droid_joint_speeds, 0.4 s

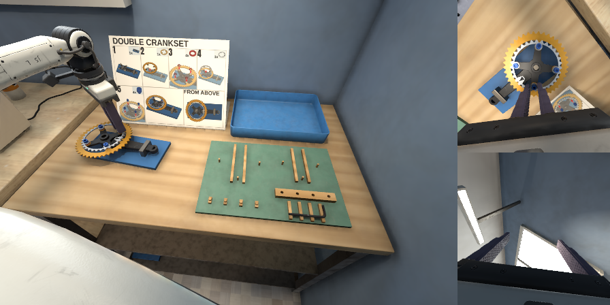R joints 167 -6 147 8 88 57 -124, 385 -15 1883, 63 71 32, 44 2 -90, 128. L joints 83 71 -85 70 -92 87 158, 467 559 931, 0 1 -100, 35 94 1, 20. Torso joints 391. Base. Head 22 48. Camera 143 30 1359, 62 26 -74, 38 -92 0

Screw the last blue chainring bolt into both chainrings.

[0.00, 0.00, 0.00, 0.01, 0.00, 0.00, 0.00, 0.00, 0.00, 0.01, 0.01, 0.00, 0.02, -0.01, 0.00, 0.95, 0.000, 0.000, 0.000, 0.000, 0.00, 0.00]
